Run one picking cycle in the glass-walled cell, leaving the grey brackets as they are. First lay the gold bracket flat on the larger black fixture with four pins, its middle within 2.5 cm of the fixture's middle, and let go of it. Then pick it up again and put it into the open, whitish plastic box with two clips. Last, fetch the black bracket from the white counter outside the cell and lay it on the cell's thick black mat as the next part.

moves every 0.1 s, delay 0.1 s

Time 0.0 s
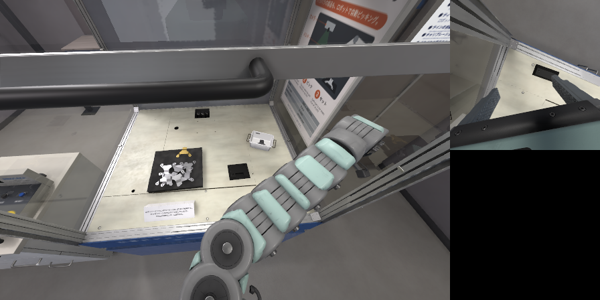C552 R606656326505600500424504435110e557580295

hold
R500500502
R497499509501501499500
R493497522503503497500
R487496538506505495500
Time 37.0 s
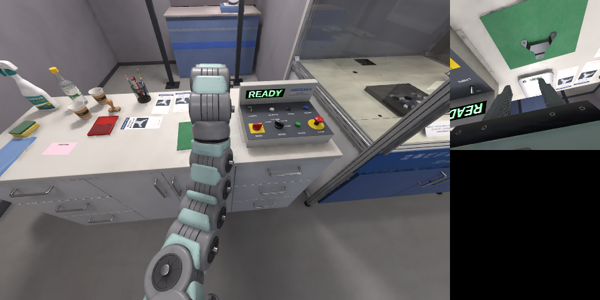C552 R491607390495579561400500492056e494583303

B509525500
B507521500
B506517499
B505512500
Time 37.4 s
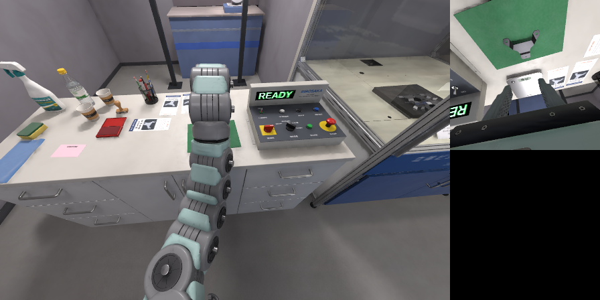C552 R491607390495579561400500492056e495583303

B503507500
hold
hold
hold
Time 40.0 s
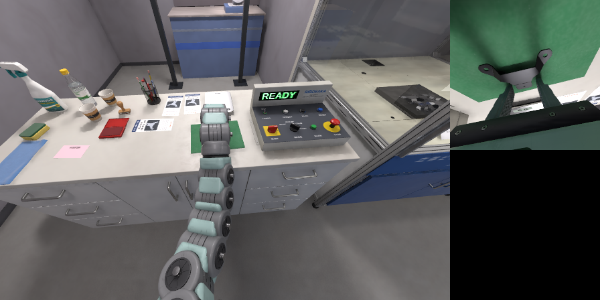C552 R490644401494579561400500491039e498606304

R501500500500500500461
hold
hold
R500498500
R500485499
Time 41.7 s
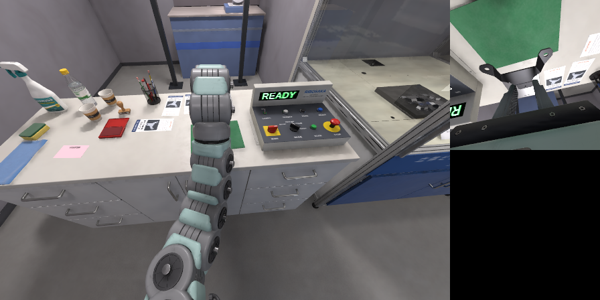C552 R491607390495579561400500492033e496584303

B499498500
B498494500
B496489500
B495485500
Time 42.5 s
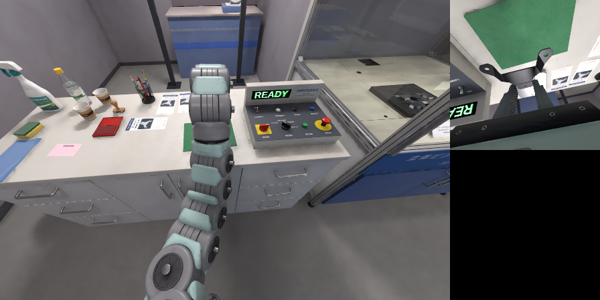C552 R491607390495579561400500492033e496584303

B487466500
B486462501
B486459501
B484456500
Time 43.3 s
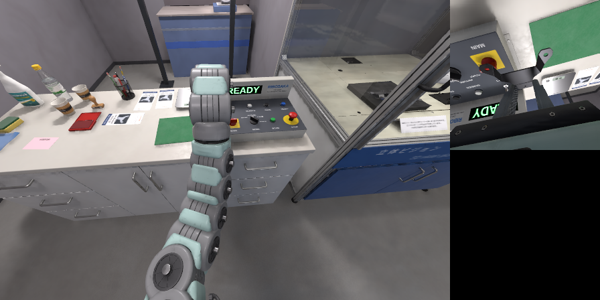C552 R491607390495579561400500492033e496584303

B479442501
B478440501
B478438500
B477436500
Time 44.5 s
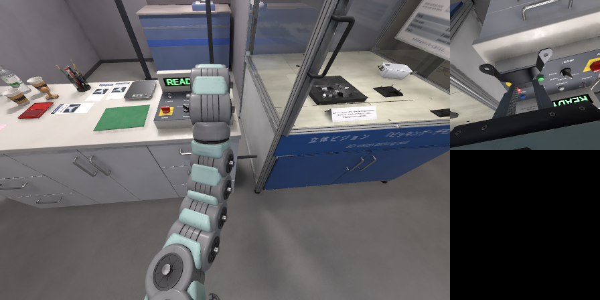C552 R491607390495579561400500492033e496584303

B476433500
B476434500
B477435500
B478436500
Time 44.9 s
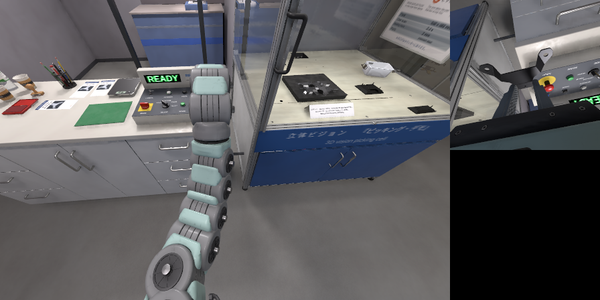C552 R491607390495579561400500492033e496584303

B478438501
B478440501
B479442500
B480444500
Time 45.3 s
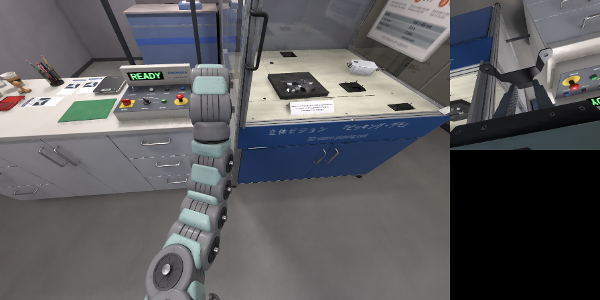C552 R491607390495579561400500492033e496584303

B481447500
B482450500
B483453500
B484456501
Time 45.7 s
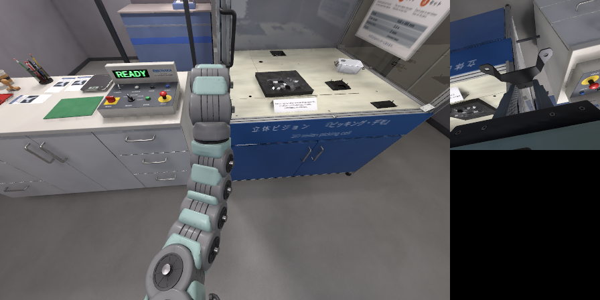C552 R491607390495579561400500492033e496584303

B486459501
B487462500
B488466500
B489470500
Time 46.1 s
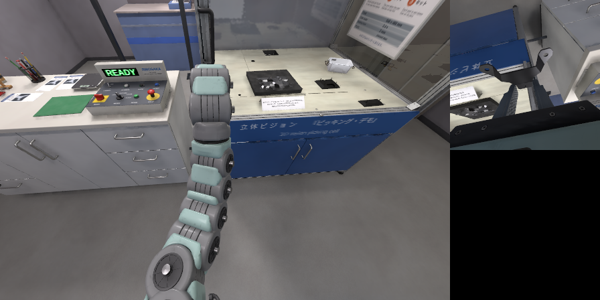C552 R491607390495579561400500492033e496584303

B490474500
B492478500
B494482500
B495486500
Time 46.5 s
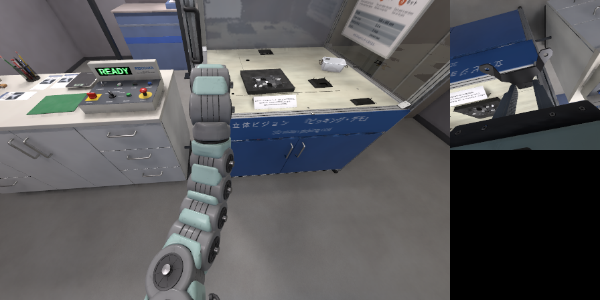C552 R491607390495579561400500492033e496584303

B496490500
B498494500
hold
B504498500
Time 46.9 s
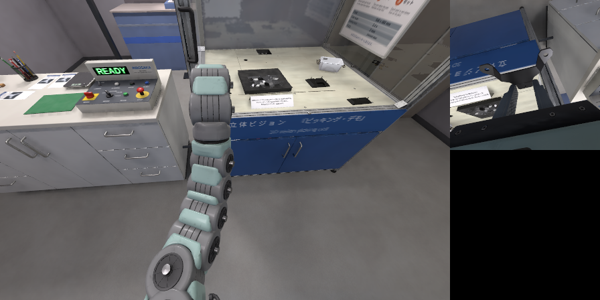C552 R491607390495579561400500492033e496584303

B509496500
B515492500
B521489501
B526486501
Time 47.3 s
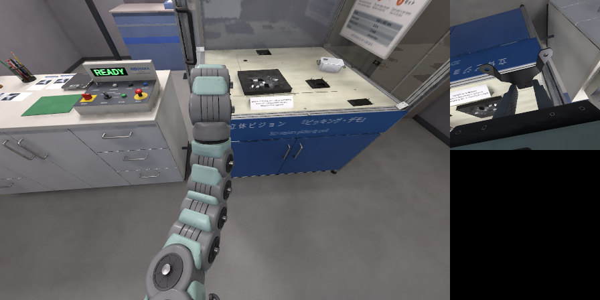C552 R491607390495579561400500492033e496584303

B531483500
B536481500
B540479501
B544477501
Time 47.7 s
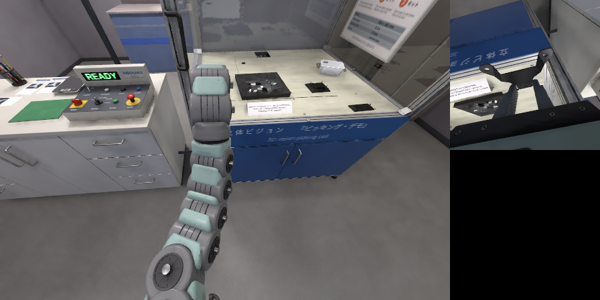C552 R491607390495579561400500492033e497584303

B548475500
B551473500
B554472501
B557470501
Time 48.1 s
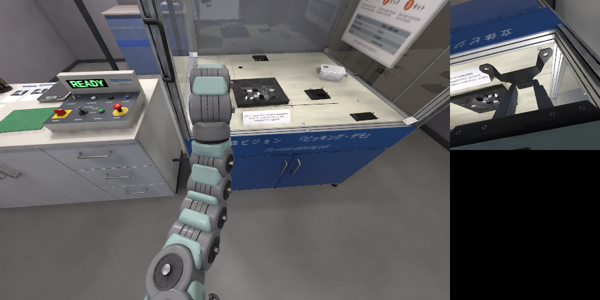C552 R491607390495579561400500492033e496584303

B559469501
B561468501
B562468501
B562468501
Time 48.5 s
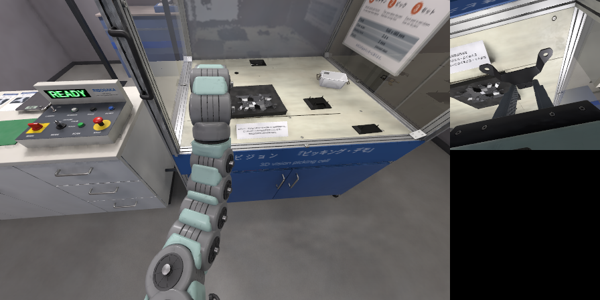C552 R491607390495579561400500492033e496584303

B562467500
B562467500
B561468501
B560469501
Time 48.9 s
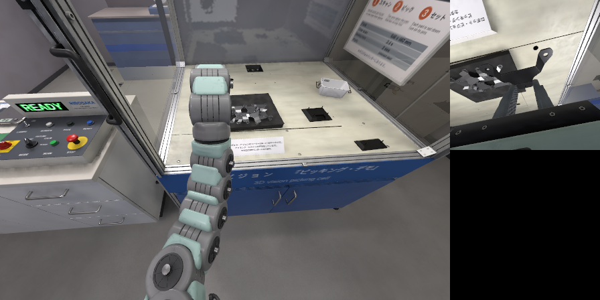C552 R491607390495579561400500492033e496584303

B558470501
B555471501
B552473501
B548475500
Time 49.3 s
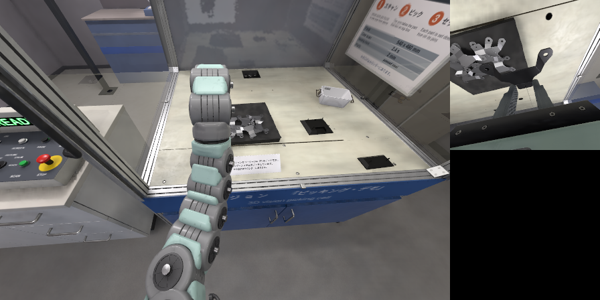C552 R491607390495579561400500492033e496584303

B545477500
B541479501
B537481501
B532483500
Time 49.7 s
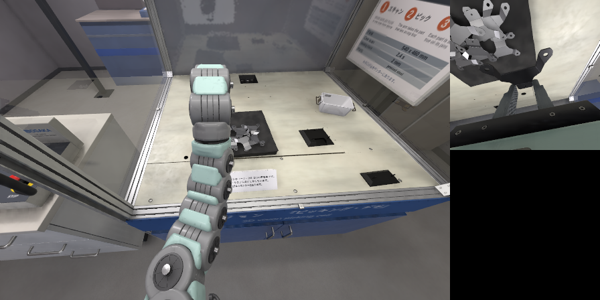C552 R491607390495579561400500492033e496584303

B526486500
B521489500
B513491500
B504494500
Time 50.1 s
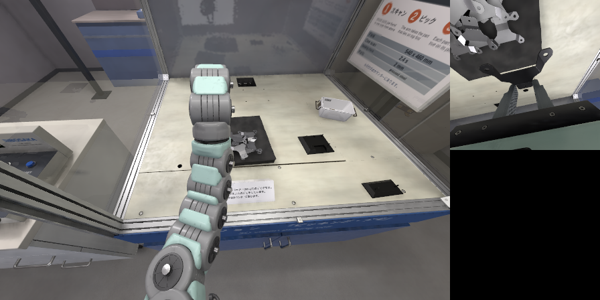C552 R491607390495579562400500492033e496584303

hold
hold
hold
hold
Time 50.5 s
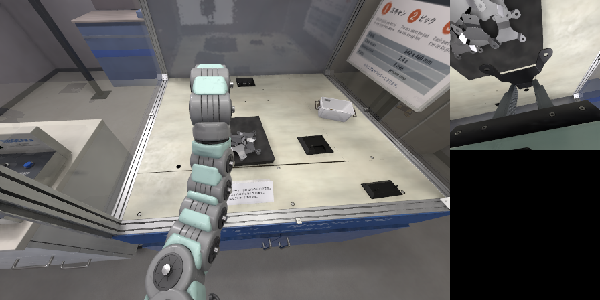C552 R491607390495579561400500492033e496584303

hold
R505511511500504500500
R509522523500509500500
R513530531501513500500
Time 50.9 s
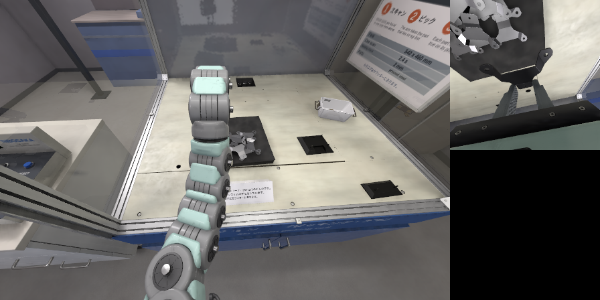C552 R493612395498579561400499498033e493585305

R515536533501515500500
R516539534501516499500
R515541532502516499500
R513543528502515499500
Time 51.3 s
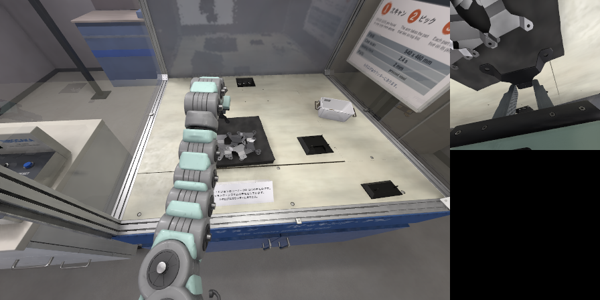C552 R499628409512580559402499520033e485585312

R512547522501512499500
R507540516502507500500
R504534509501504500500
R502526504
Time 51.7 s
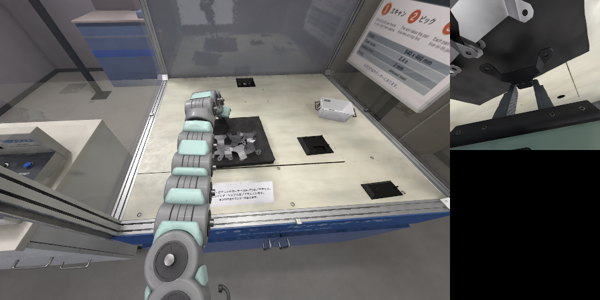C552 R502646416520579558405500533033e485587318

R501514502501500500521
R500506500
hold
R500500501
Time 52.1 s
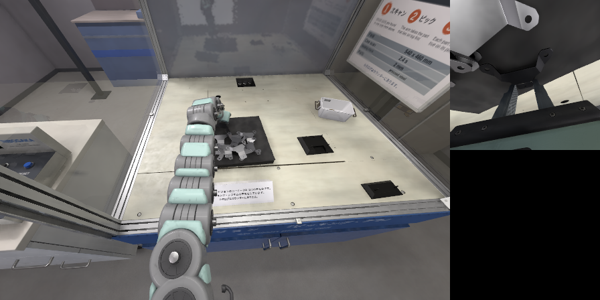C552 R503650416520579558405500533043e485590318

hold
hold
R500498500
R500489497
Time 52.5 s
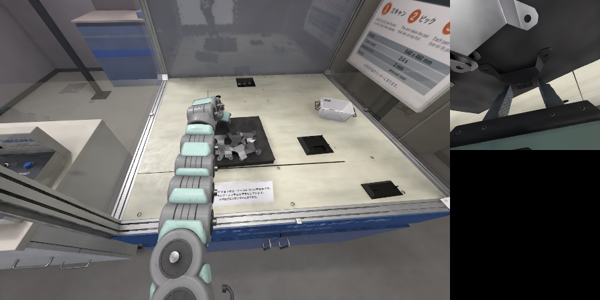C552 R503650417520579558405500533054e485590318

R500478494
R500469490
R501465485e495490488
R502465479e495495486
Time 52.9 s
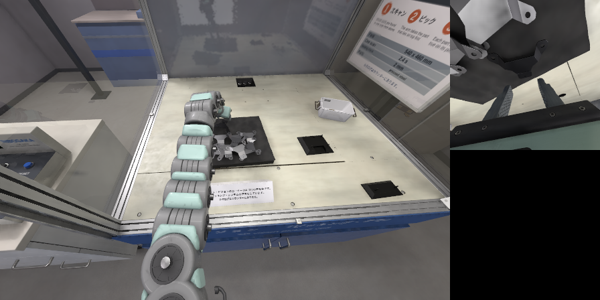C552 R503637412520579559405500532054e483587314

R501468476
R502473477
R501482481
R501490488
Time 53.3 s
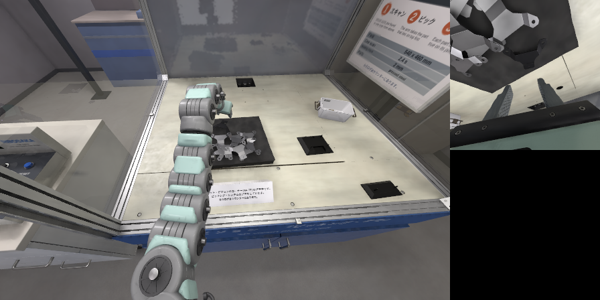C552 R504626403520578559405500532054e484588308

R500498496
hold
hold
hold
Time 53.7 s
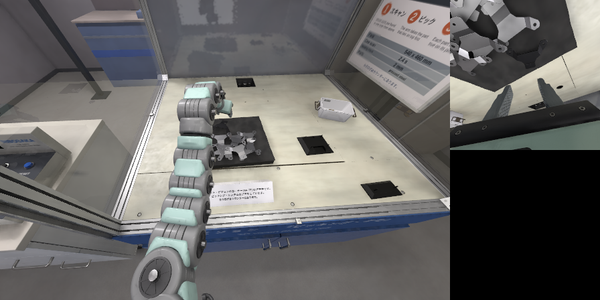C552 R504625402520579558405500532054e484588308

hold
hold
hold
hold
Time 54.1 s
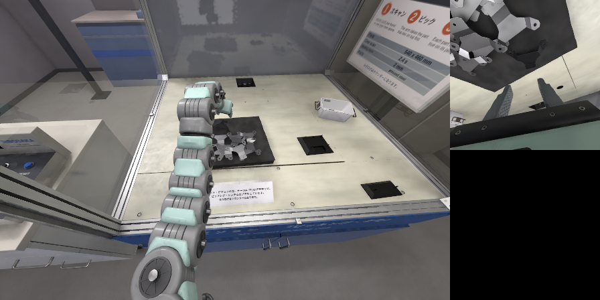C552 R504625402520579558405500533054e484588308

hold
hold
hold
hold
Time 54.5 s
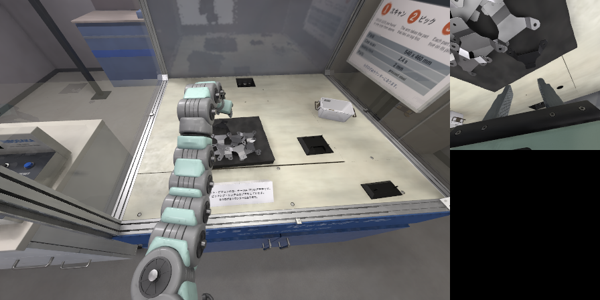C552 R504625402520579558405500533054e484588308

done
